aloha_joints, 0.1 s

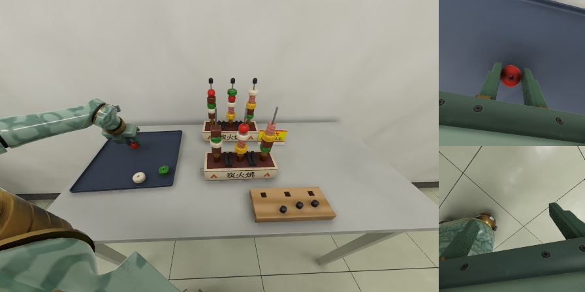R joints 19 64 -42 94 77 -72 44, 368 -434 598, 0 0 -100, 0 -100 0, 110. L joints 104 100 -104 102 -128 70 21, 423 616 852, 33 21 -92, 53 -85 0, 32. Torso joints 235. Base. Head 30 42. Camera 184 42 1276, 64 37 -67, 50 -87 0
[1.824, 1.747, -1.820, 1.782, -2.226, 1.220, 0.364, 0.29, 0.325, 1.110, -0.734, 1.643, 1.338, -1.253, 0.773, 1.00, 0.235, 0.000, 0.000, 0.000, 0.521, 0.732]

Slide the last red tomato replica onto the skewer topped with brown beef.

[1.831, 1.752, -1.716, 1.863, -2.274, 1.378, 0.353, 0.25, 0.325, 1.109, -0.734, 1.642, 1.338, -1.253, 0.772, 1.00, 0.235, 0.000, 0.000, 0.000, 0.521, 0.732]
